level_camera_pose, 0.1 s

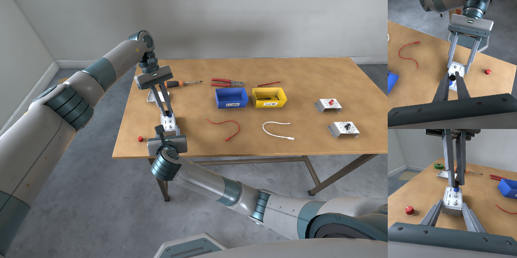R -103 601 458, -11 50 86, 99 0 12, 59. L -108 547 506, 28 87 -41, -83 0 -55, 18. Camera 627, 0 79 61, 100 0 0
R474650365489550586599500512059 L473637377528587459417500445018

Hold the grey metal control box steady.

R474651365490550586599500512049 L475639374528587459417500444000
